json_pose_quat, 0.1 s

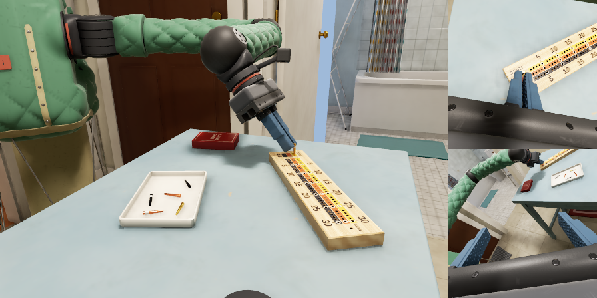R 646 -86 1058, -4 92 -39, 93 -11 -36, 110. L 800 530 840, 50 39 -78, 60 -80 -1, 4. Camera 1279 231 1038, -88 32 -35, 35 93 -3
{"right": {"position": [0.646, -0.086, 1.058], "rotation": [0.469, -0.685, -0.473, -0.296], "gripper": 0.110}, "left": {"position": [0.800, 0.530, 0.840], "rotation": [0.112, -0.895, -0.296, -0.315], "gripper": 0.004}}

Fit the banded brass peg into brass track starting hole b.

{"right": {"rotation": [0.469, -0.684, -0.473, -0.296]}, "left": {"position": [0.800, 0.530, 0.835], "rotation": [0.111, -0.896, -0.296, -0.312], "gripper": 0.000}}
